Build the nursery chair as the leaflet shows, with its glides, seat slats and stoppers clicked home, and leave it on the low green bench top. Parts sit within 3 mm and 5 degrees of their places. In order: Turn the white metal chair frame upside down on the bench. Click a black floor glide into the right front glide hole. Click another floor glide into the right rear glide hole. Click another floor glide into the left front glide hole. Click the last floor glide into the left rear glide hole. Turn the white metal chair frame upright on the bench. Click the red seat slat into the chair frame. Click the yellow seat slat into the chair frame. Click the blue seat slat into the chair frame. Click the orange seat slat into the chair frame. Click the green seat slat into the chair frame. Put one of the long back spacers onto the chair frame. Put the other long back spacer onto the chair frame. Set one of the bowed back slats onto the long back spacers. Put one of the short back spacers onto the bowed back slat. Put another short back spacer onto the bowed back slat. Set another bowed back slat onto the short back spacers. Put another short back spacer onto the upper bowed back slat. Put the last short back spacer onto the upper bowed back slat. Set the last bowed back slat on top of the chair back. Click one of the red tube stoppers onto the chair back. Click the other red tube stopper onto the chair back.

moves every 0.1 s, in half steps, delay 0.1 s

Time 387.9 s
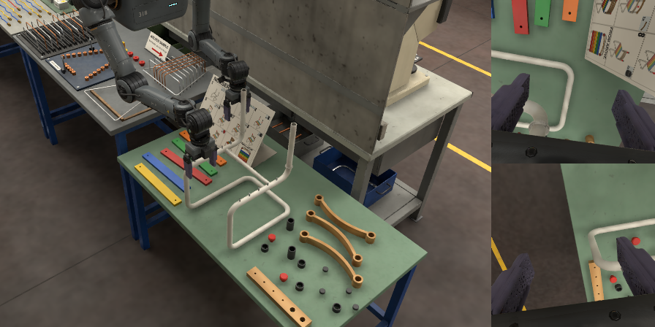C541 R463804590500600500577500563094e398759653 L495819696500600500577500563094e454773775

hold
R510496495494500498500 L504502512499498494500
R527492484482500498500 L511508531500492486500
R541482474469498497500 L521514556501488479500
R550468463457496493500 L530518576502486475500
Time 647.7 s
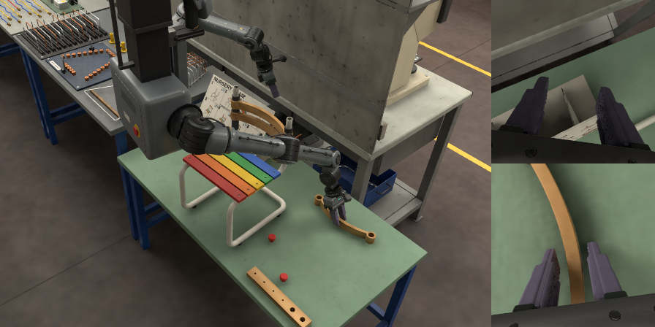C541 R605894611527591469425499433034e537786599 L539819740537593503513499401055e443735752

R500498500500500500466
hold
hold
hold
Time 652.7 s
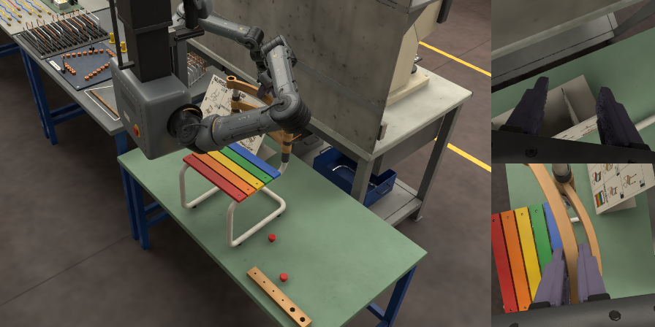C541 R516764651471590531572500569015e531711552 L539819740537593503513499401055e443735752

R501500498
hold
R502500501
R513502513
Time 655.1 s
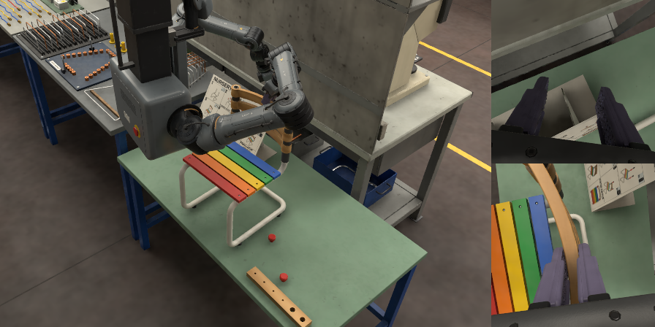C541 R522776656471591531573500568015e535714558 L539819740537593503513499401055e443735752

hold
R500500500500500500515
hold
hold
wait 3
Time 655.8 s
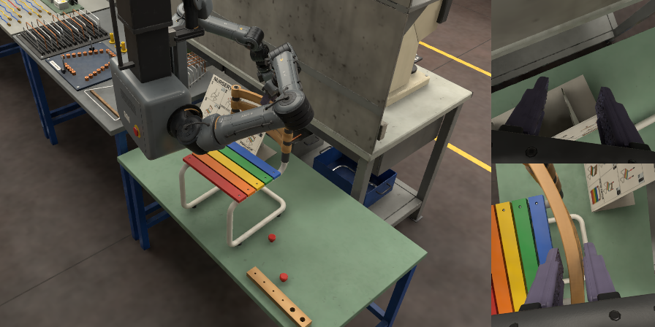C541 R522776656471591531573500568030e535714558 L539819740537593503513499401055e443735752

hold
hold
R500476500
R499448497500500500517
R499424490506500506500
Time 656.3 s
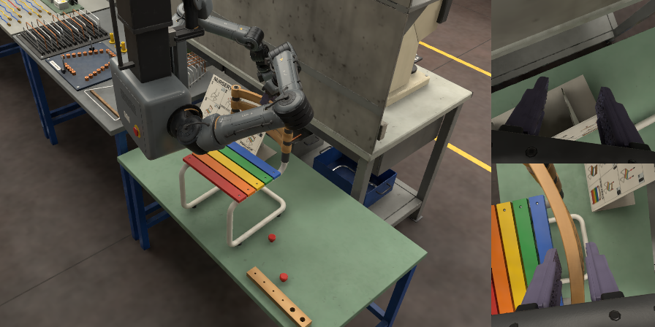C541 R522772656471591531573500568030e534712558 L539819740537593503513499401055e443735752

R497410479510500514500
R496398466516500520500
R495392456520500525500
R497390448525500528500
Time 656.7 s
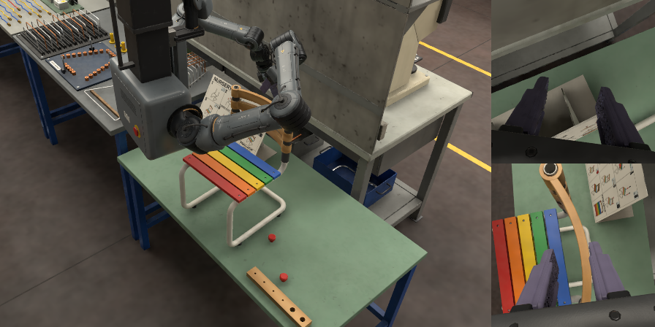C541 R522751651461583539573502568047e530713548 L539819740537593503513499401055e443735752

R499392442527500532500e483532430
R501402432530500538500e485550424
R506418421531500544500
R515460410530502546500
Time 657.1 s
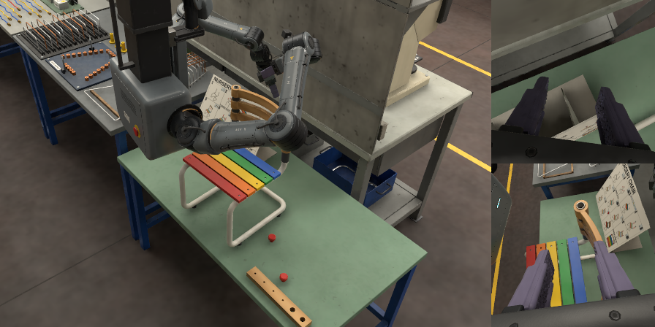C541 R522728637443560555572505569047e527724531 L539819740537593503513499401055e443735752

R523506405527504543500
R525550416521506535500
R523582431514506526500
R520600446508504517500
